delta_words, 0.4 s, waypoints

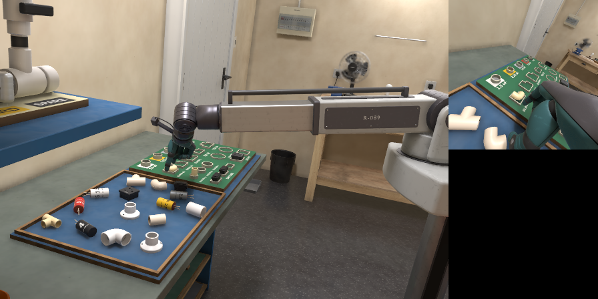R -130 442 1205, -26 97 5, 18 -1 98, 34, tips 15 11 122, 15 85 123, 6 36 87, -9 32 78, -18 32 70. Base. Camera 1337, 3 30 95, 99 -11 0

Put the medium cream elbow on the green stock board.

R left 30 down 22 near 37 cw 10 close 1t500499500i500500500m500500499r500499499l500500501 B500500500
